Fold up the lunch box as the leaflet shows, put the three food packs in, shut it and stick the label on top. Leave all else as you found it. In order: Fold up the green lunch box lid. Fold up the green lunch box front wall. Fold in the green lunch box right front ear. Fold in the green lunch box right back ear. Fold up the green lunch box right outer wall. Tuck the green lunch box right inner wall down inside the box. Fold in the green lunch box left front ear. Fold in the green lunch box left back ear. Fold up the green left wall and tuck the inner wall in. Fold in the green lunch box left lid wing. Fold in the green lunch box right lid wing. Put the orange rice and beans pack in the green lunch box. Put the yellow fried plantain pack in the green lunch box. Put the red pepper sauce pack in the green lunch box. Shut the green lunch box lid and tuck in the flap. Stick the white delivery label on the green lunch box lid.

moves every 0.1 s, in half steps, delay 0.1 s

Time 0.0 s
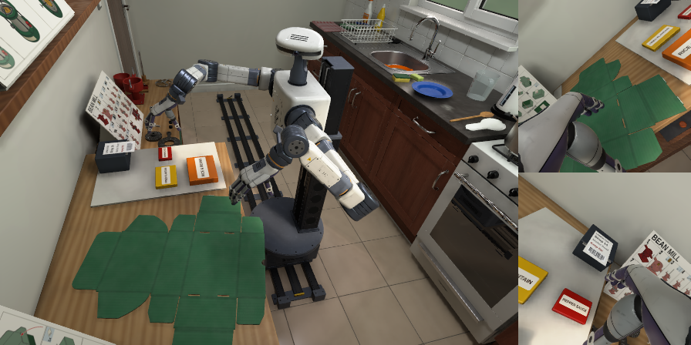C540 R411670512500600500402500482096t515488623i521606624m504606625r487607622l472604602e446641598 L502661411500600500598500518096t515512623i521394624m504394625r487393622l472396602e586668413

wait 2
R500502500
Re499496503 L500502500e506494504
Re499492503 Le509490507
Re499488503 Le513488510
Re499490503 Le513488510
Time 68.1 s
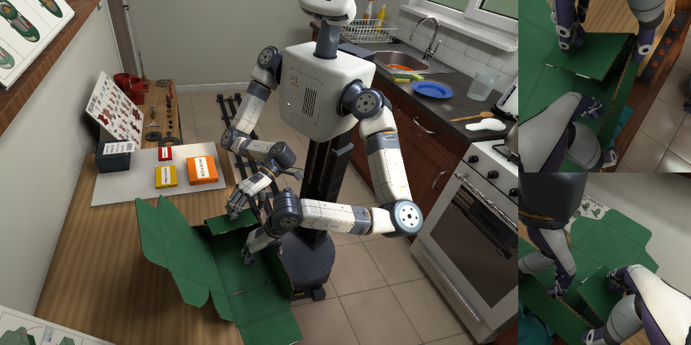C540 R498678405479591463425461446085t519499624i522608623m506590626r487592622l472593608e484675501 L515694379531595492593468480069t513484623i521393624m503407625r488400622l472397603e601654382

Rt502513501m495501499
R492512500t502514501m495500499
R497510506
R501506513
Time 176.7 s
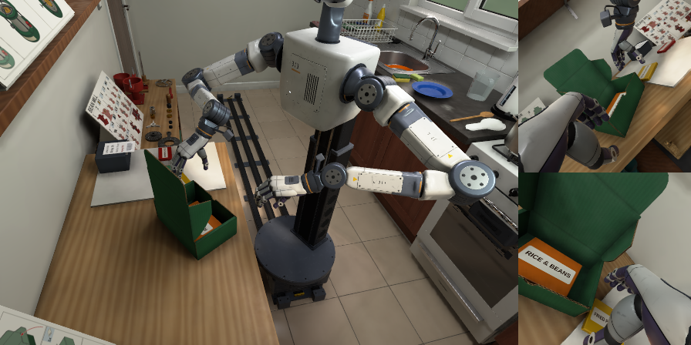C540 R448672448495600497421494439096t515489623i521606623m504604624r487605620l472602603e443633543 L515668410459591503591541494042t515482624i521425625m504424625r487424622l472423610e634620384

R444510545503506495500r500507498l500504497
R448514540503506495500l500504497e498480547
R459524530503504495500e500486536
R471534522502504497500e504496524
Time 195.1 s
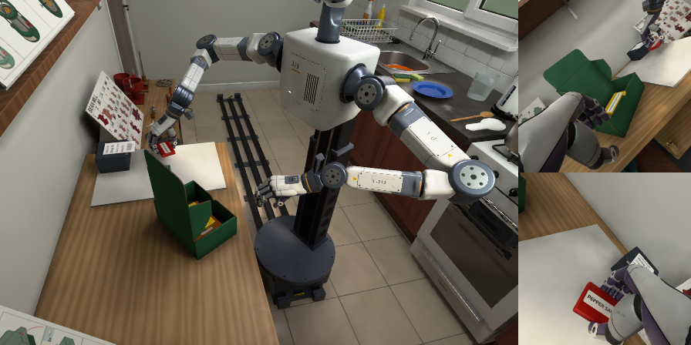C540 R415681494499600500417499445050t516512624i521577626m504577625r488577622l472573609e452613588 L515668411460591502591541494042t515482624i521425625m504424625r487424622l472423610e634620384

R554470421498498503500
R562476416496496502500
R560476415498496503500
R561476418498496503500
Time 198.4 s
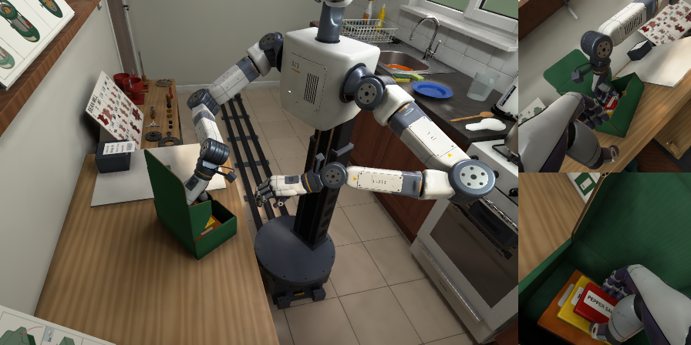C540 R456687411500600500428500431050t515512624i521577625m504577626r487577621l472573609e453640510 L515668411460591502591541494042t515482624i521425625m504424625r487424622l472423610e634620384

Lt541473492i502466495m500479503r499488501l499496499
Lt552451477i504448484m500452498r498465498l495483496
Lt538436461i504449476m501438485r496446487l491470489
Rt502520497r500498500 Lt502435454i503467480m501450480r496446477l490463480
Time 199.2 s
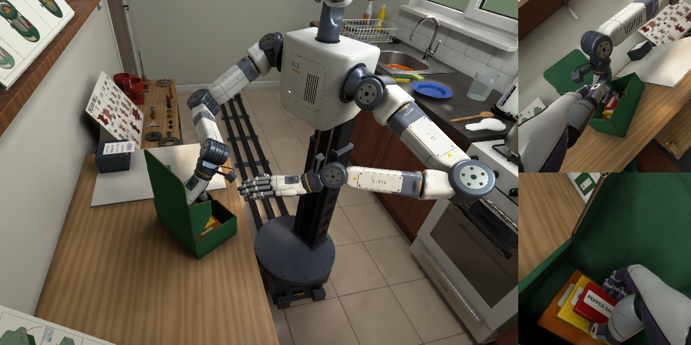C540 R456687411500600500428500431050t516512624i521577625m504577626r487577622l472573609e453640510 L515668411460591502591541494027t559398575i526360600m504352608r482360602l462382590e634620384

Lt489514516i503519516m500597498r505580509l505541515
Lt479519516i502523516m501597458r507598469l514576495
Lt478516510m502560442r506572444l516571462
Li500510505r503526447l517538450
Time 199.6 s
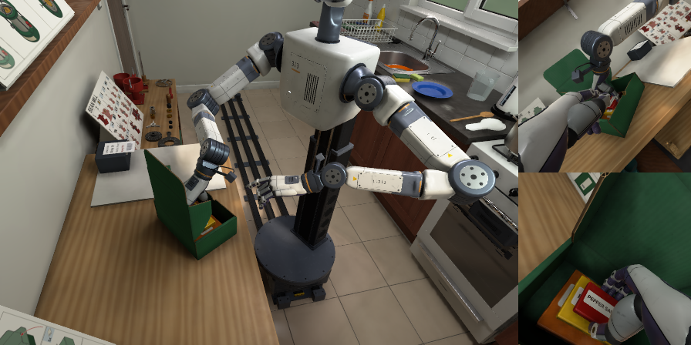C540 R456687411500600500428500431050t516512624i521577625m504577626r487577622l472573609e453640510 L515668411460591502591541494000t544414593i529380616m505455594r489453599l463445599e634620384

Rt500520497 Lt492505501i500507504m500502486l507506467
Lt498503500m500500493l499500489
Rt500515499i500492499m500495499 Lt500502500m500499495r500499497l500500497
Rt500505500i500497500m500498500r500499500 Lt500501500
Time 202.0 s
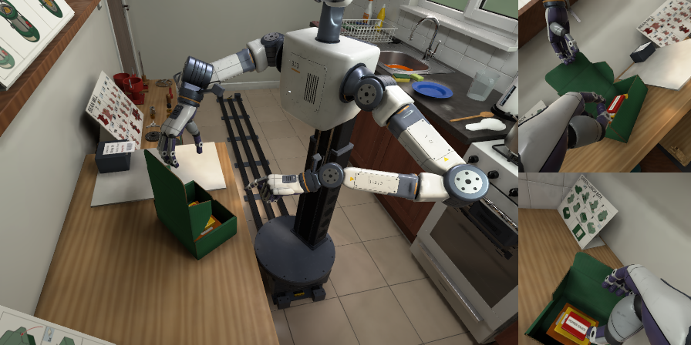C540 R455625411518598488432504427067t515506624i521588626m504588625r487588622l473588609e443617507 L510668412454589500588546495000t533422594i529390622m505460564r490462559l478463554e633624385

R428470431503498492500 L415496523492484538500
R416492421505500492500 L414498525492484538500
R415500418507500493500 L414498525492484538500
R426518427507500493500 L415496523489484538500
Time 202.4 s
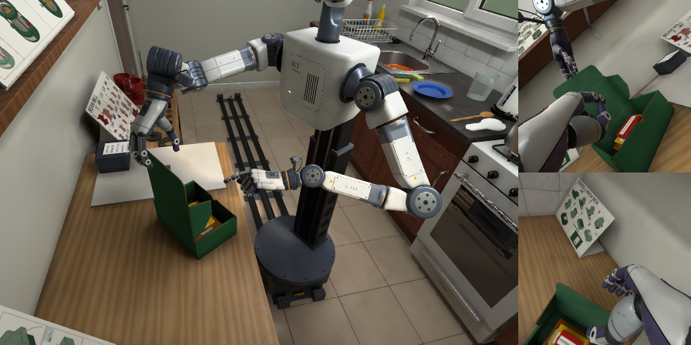C540 R439619396526596492434512426067t515506624i521588626m504588625r487588622l473588609e448605493 L490666417431571488572570502000t533422594i529390622m505460564r490462559l478463554e621660408

R440534442509502494500 L414496522489484538500
R465558470509502494500 L414496508490484537500
R487568491508502496500 L415496487491482532500
R497552501 L419496466491482528500
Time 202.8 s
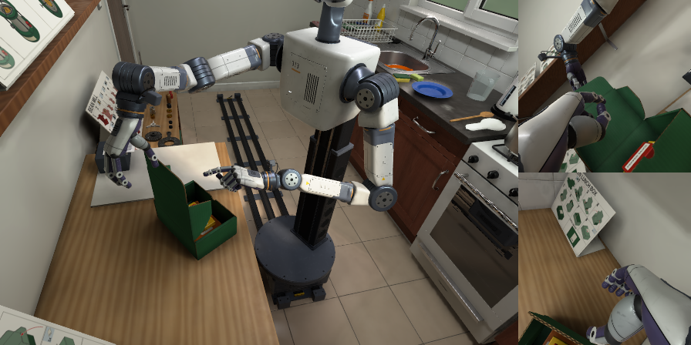C540 R432626388531595498434520427067t515506624i521588626m504588625r487588622l473588609e454601484 L474665418418553477554584503000t533422594i529390622m505460564r490462559l478463554e609674430

R500522500 L422496451491482525500
R500502500500500500500 L424494441492482523500
L431496445493484522500e390498562
L455496466496490514500
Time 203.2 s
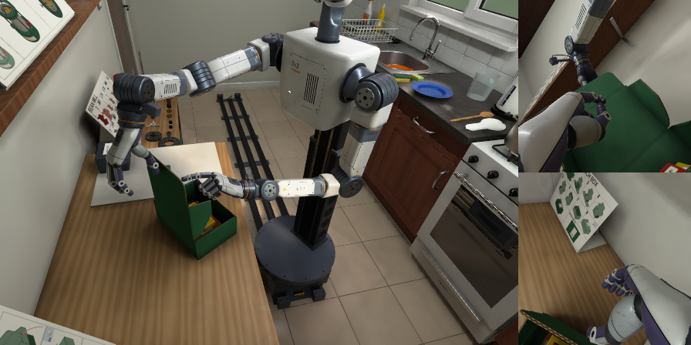C540 R431631388532595499434521428067t515506624i521588626m504588625r487588622l473588609e454603484 L456663407414535463536593504000t533422594i529390622m505460564r490462559l478463554e582679453

hold
hold
hold
hold
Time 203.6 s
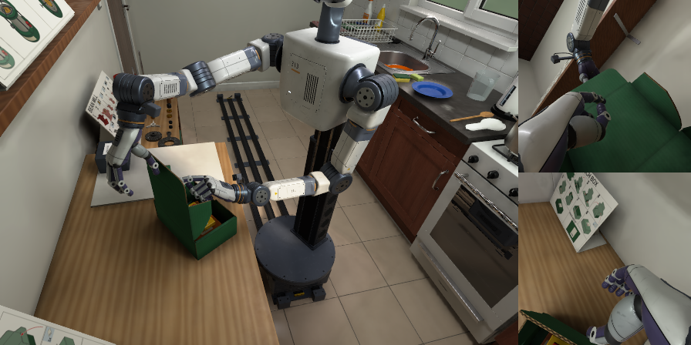C540 R431631388532595499434521428067t515506624i521588626m504588625r487588622l473588609e454604484 L454663405414533461534594504000t533422594i529390622m505460564r490462559l478463554e578679455

hold
R510500511496500502500e482512524
R523498523493500507500 L502500501
R531498532492500509500
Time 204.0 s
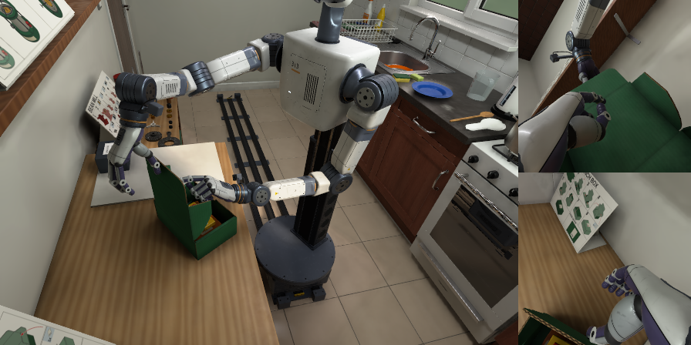C540 R433631389530595497434519427067t515506624i521588626m504588625r487588622l473588609e453604485 L454663405414533461534594504000t533422594i529390622m505460564r490462559l478463554e579679455

R531496532491500506500
R531498530491500506500 L501500503e503500499
R531500530 L502500501500498500500e504500498
R529506529 Le503500499
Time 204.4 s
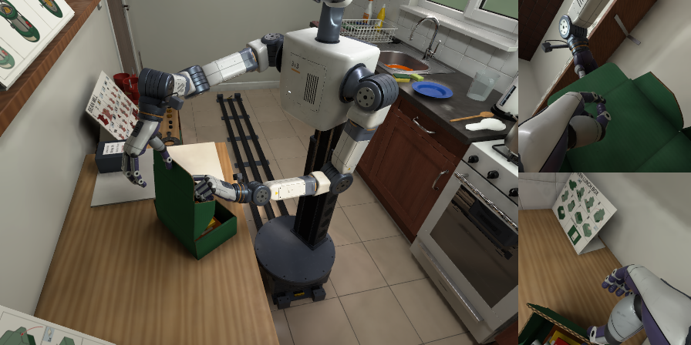C540 R440630396525597491433510427066t515507625i521588626m504588625r487588622l473588609e447613497 L454663405414533461534594504000t533422594i529390622m505460564r490462559l478463554e579679455

R528510526505498496500
R527514525507498493500 Li500499499
R525520524508500491500t500497500
R523528523510500492500t500494500 L497502498i499499499
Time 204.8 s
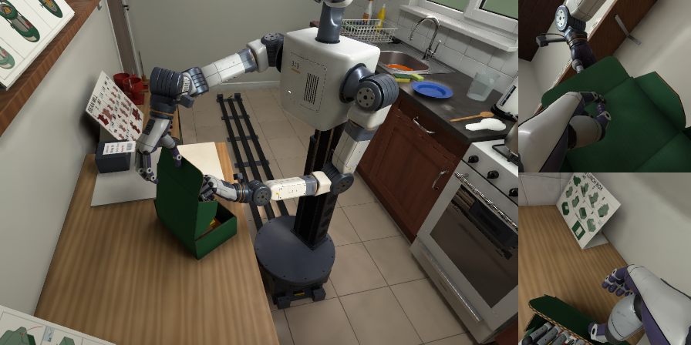C540 R445632401527596493433514427061t515511625i521588626m504588625r487588622l473588609e446615499 L455663406414532460534594504000t533422594i530391622m505460564r490462559l478463554e580679455

R523534520510500492500t500491500
R519538515510500492500t500490499 L493506496
R516542513511500490500t500489499 L493512496e499500490
R514544512512498489500t500488499 L492518495i498500500e498500489
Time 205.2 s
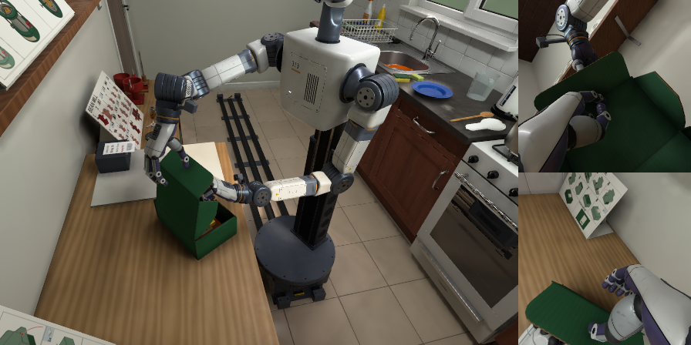C540 R449638405532595500434522428062t515511624i521588626m504588625r487588622l473588609e446618500 L455663406414531460533594503000t533422594i530389620m505460564r490462559l478463554e580679455

R511544509512498489500t500489500 L492522495
R506548506512500489500t499492500 L491528492i498502501
R502548504513500487500 L491530492
R500548500515500488500t499499500 L493530493501500498500
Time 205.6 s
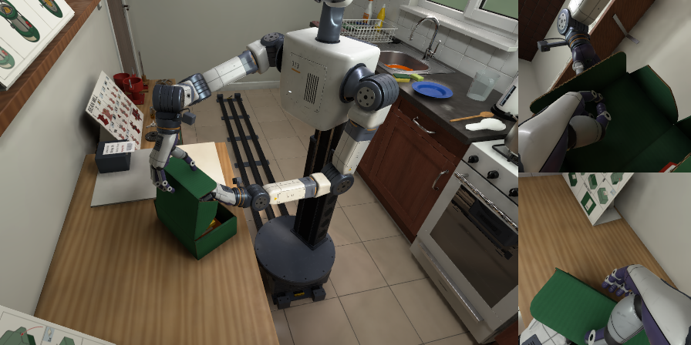C540 R451647407541591509437535431074t516498624i521588626m504588625r487588622l473589609e448621499 L454668405414532460533594503000t533422594i529387620m505460564r490462559l478463554e579679454

R498546496515500488500t499502500 L499528497i499503502e504502491
R496536495510500492500t498504500 L526518519503504495500i499504502e542506487
R496524495505500496500t498506500 L556510546507510490500i499505502e581506493
R498514496t499506501i500499500m500499500r500497500l499499500 L577500565508514488500i500501500
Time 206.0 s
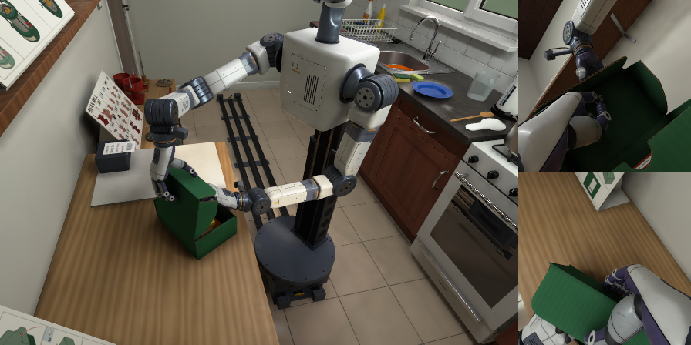C540 R451653407547587515440544434074t515499624i521588626m504588625r487588622l473589609e450622497 L456672407414534462535594504000t533422594i528390622m505460564r490462559l478463554e582679452

R498510499500500500500t500510501i500497500m500498500r500495500l499496500 L585498560508516488500i501500500
R497510501t501510501i500496500m500497500r500494500l499496500 L589500532508516484500
Rr500499500l499499499 L593502501508518477500i501499500
R498510499i500497500m500497500r500499500l499501498 L598502483509520472500
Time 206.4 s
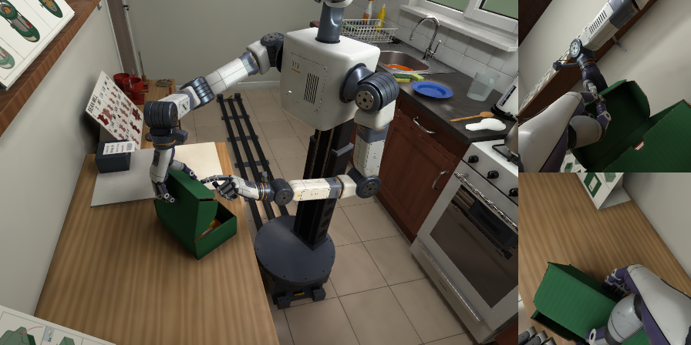C540 R451654407547587516440544433069t515502624i521585625m504587625r487585622l473581611e450622496 L477672417415547475547588504000t533422594i529390622m505460564r490462559l478463554e609677445

R500508500499500502500t500509500i500497500m500497500r500499500 L598502478510520471500
R502508501 L598502478511520472500
R501508503499500502500 L597502480511520472500
R501508503 L595502479511520472500
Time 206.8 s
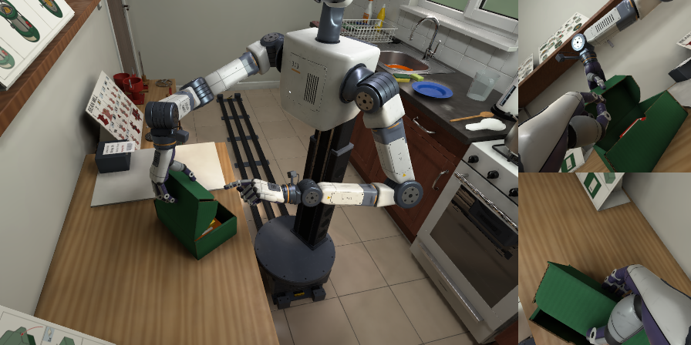C540 R451654407546588515440543433066t515505624i521585625m504586625r487585621l472583609e450623497 L497674414424565491565576502000t533422594i529390622m505460564r490462559l478463554e631662421

R502508501500502500500t500506500 L588502479509518472500
R502508501500502500500t500504500m500498500 L555502486505512482500
Rt501503500i500499500m500499500 L520502494
Rt501502500i499500500
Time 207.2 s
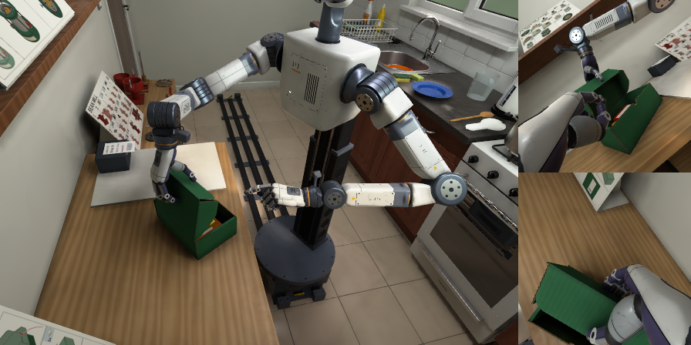C540 R451655407545588513439542433066t515504624i521584625m504586625r487585621l472583609e450623498 L510674411433574500574567499000t533422594i529390622m505460564r490462559l478463554e641645406

Ri500501500
Rt500502500
hold
R502506501499500502500t500502500
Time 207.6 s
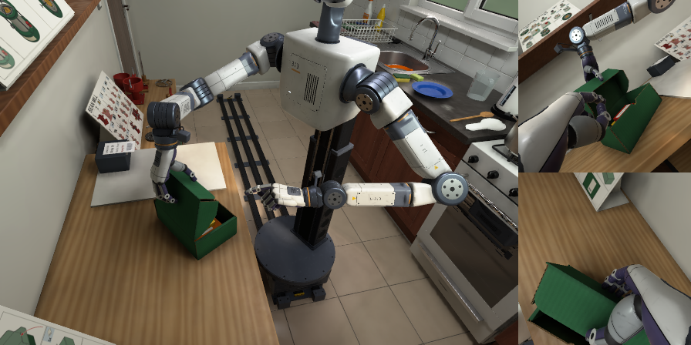C540 R451655407545588514439542433068t515503624i521585625m504586625r487585621l472583609e450623498 L510674411433574500574567499000t533422594i529390622m505460564r490462559l478463554e641645406

R510510511489500510500m500500501e489514528
R518518519481500518500
R524522525475500524500i500501500
R524524525472500525500t500502501
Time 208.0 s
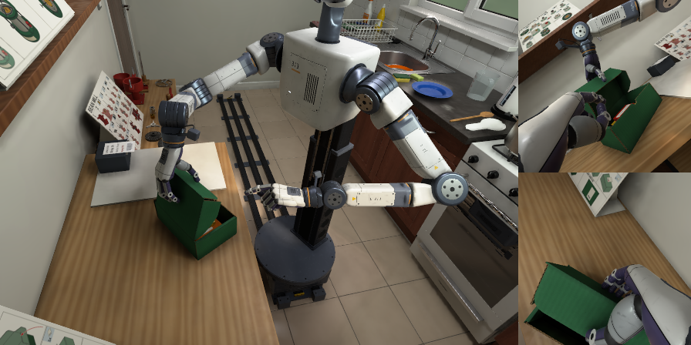C540 R453657409537593506436530429069t515502624i521585625m504586626r487585621l472583609e448626503 L510674411433574500574567499000t533422594i529390622m505460564r490462559l478463554e641645406

R523526523472500525500
R522528521472500525500
R522530521472500525500t499505500i500499500
R520532520472500525500t500510500i500497500m499498499
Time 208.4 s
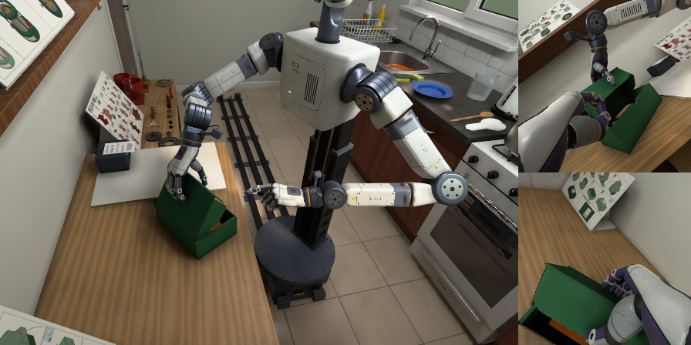C540 R457662413518597484433501426070t516501624i521586625m504586626r487585621l472583609e447637519 L510674411433574500574567499000t533422594i529390622m505460564r490462559l478463554e641645406

R518536519472500525500i500496500r500499500
R515532517473500523500m500496499l500499500
R512524510483500515500t500508500i500496500l500498500
Rt500507500
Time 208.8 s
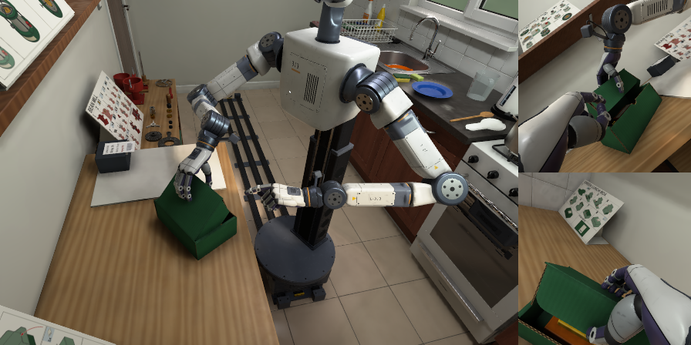C540 R460667416504595468435478428065t516506624i521584625m504586625r487585621l472582609e450644528 L510674411433574500574567499000t533422594i529390622m505460564r490462559l478463554e641645406

Rt500505500i499497500r500499500
Rt500503500i499498500m500497500l500499500
R500504500t500502500i500499500
R502512504495500504500e502504511
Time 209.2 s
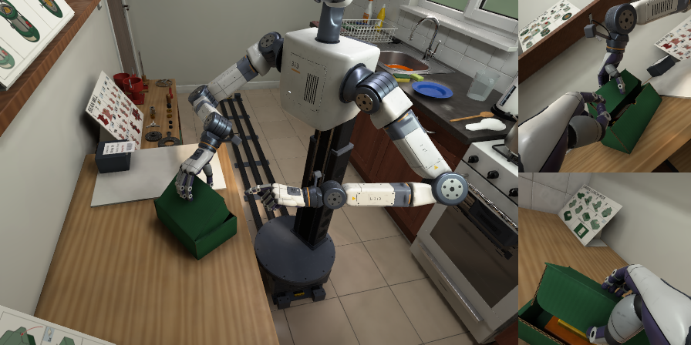C540 R460667416503594467435477428065t515505624i521584625m504586625r487585621l472581609e450645529 L510674411433574500574567499000t533422594i529390622m505460564r490462559l478463554e641645406

R508524510484500513500t500502500i500499500e512522529
R516530515483500515500m500498500e519530534
R518526517i499500500
R517516514507500497500t500503500r500499500
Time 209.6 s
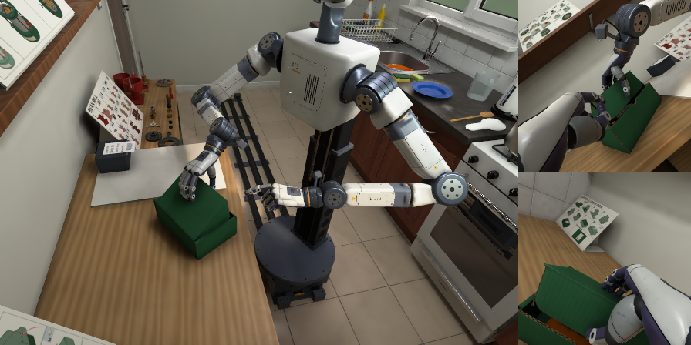C540 R462671418496591459437466430067t515504624i521585625m504587625r487586621l472581609e452648533 L510674411433574500574567499000t533422594i529390622m505460564r490462559l478463554e641645406

R517514514522502488500r500499500
R521514516532502485500i501499500
R524520518535502487500t500500501i501503500m500499500r500502500l500506501
R522522514533502490500l501507500
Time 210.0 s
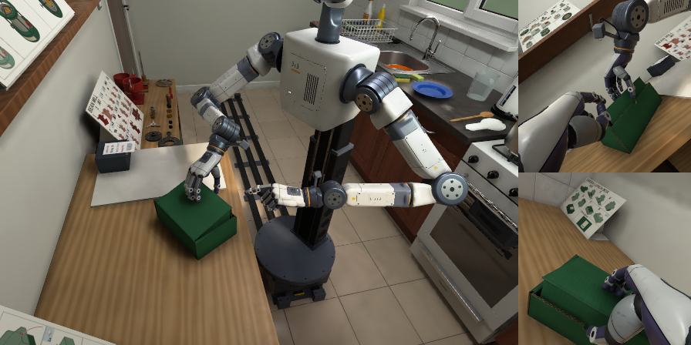C540 R467674422503597476434484427065t515506624i521585625m504588625r487586621l472582610e452647529 L510674411433574500574567499000t533422594i529390622m505460564r490462559l478463554e641645406

R515522510526502493500t500499500
R508518505518502495500m500499500l500504499
hold
hold
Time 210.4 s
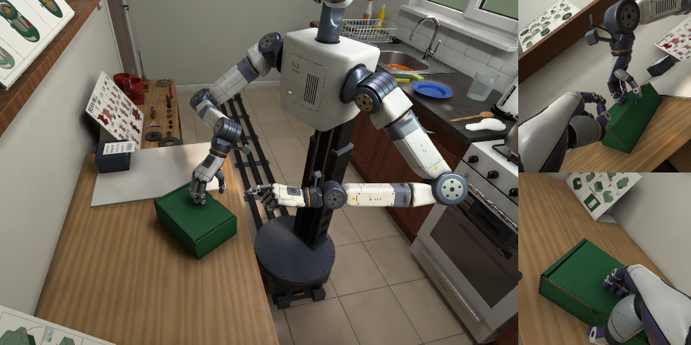C540 R469678424506599489433496426067t515506624i521587625m504588625r487588621l473590609e453647525 L510674411433574500574567499000t533422594i529390622m505460564r490462559l478463554e641645406

hold
R487466513498504503500t500513500i500488500m500488500r500488500l500488500
R470438528495510511500e476472518
R448444547491516521500t500512500i500488500m500488500r500488500l500489500
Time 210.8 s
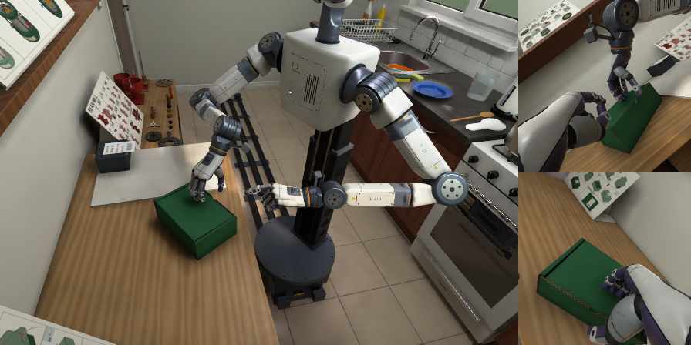C540 R467674426504599488431494427056t515511624i521582626m504583625r487583622l473583610e452646525 L510674411433574500574567499000t533422594i529390622m505460564r490462559l478463554e641645406

R436476561490522527500t500510500i500489500m500488500r500489500l500490500
R429496568489524528500t500508500i500495500m500495500r500495500l500495500
R423498569489526528500t500502500i500495500m500495500r500495500l500496500
R425498568489526528500t500503500m500498500r500498500l500498500e496492572
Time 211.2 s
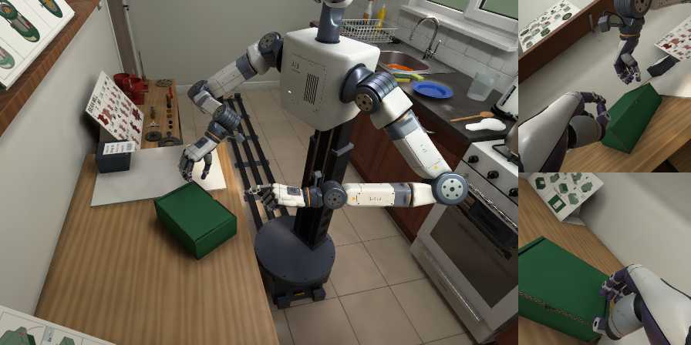C540 R451668439481596481423474442032t515524624i521570626m504571625r487571622l473573609e448643540 L510674411433574500574567499000t533422594i529390622m505460564r490462559l478463554e641645406

R425498568487526530500t500502499i500497499e498488568
R427500567489524531500t501514497i499492498m500496499e502490566
R427500567489524531500t500504499i500497499m500498499e505492561
R425500568489526528500t501511498i500494499m500496499e508492558
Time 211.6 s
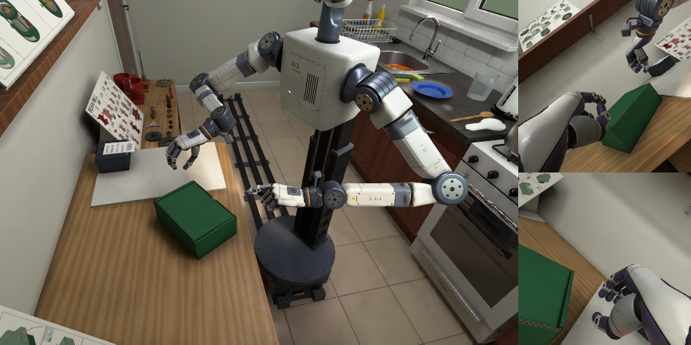C540 R437668452461589478422455456021t516530623i521564624m504567625r487569622l473571609e448641551 L510674411433574500574567499000t533422594i529390622m505460564r490462559l478463554e641645406

R425500568489526528500t499494502i500504502m500501501e508492553
R424504572489524531500i500504501e510490554
R423510577488522533500i500505501e512488555
R424516579488518533500e513484556
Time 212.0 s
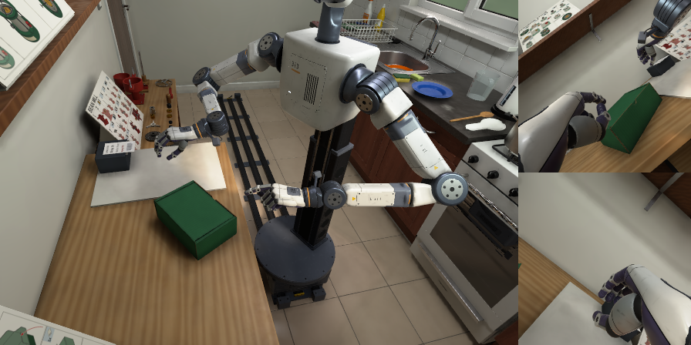C540 R421667466439577480427436474024t515527624i521567625m504567625r487569622l473571609e450639562 L510674411433574500574567499000t533422594i529390622m505460564r490462559l478463554e641645406

R426524583489514531500e513482556
R430532588490508529500e514480555
R434540590493504529500
R435542591493500529500
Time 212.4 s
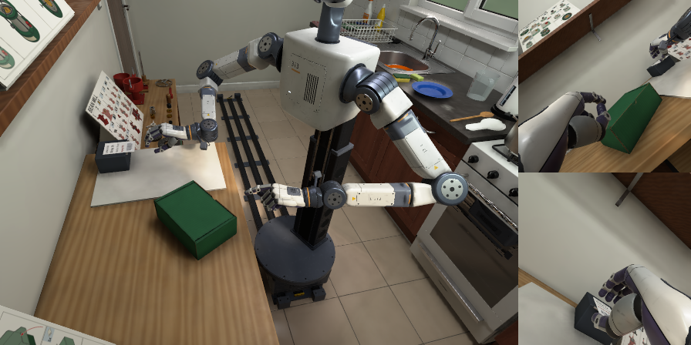C540 R405672483423560480441420485027t515526625i521568625m504568626r487569622l473571609e453635574 L510674411433574500574567499000t533422594i529390622m505460564r490462559l478463554e641645406

R440540585494500527500
R461526556495500518500
R485510519
hold
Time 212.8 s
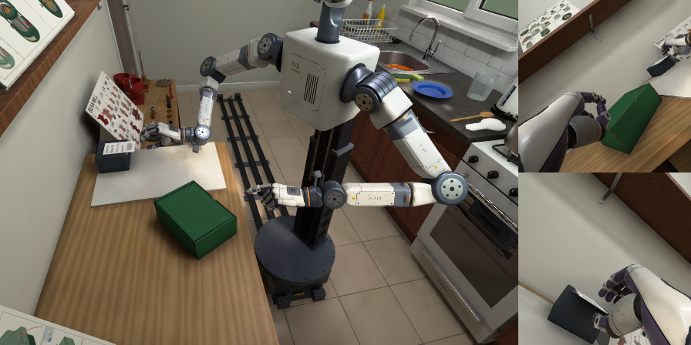C540 R395678497414547478455412488027t515526625i521568625m504568626r487569622l473571609e456634581 L510674411433574500574567499000t533422594i529390622m505460564r490462559l478463554e641645406

hold
hold
hold
R483502496
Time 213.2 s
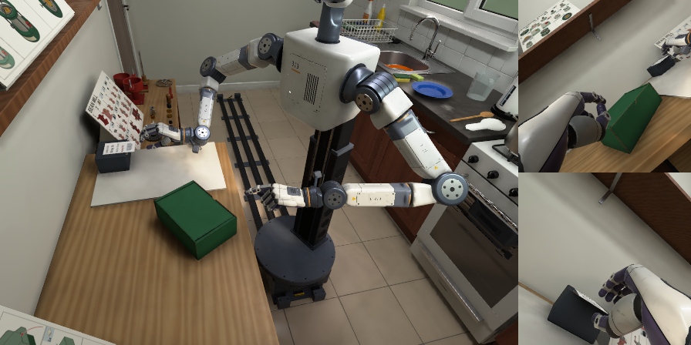C540 R395678497414547478455412488027t515526625i521568625m504568626r487569622l473571609e456634581 L510674411433574500574567499000t533422594i529390622m505460564r490462559l478463554e641645406

R468506491
R459506490
R459506490
R461504491e489500481
